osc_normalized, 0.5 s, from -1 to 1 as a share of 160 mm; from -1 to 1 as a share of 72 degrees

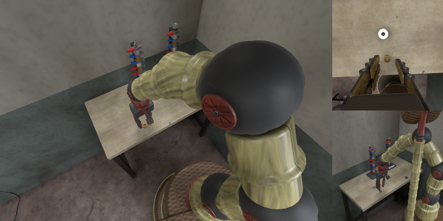R 435 188 782, 10 3 -99, 29 -96 -1, 42. Base. Camera 41 176 1498, 51 -13 -85, -25 -97 0

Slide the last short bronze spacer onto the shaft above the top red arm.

[-0.002, 0.006, -0.114, 0.000, 0.000, 0.000, 0.36, 0.000, 0.000, 0.000]
